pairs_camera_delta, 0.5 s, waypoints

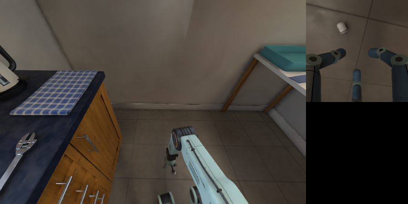R 136 538 1028, 0 71 71, -94 -24 24, 50, tips 0 -33 146, 29 16 146, -29 16 146. Base. Head -11 45. Camera 1260, 0 -71 -71

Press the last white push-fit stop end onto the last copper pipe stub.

position x=+17 y=+23 z=+9 rotation rx=+0.0 ry=+7.5 rz=+7.5 grip=-20 thumb thumb_x=+0 thumb_y=+7 thumb_z=-1 index index_x=-8 index_y=-4 index_z=-1 middle middle_x=+8 middle_y=-5 middle_z=-1 | base forward=+0 left=+0 turn_left=+0.0 | head pan=+0.1 tilt=+0.0
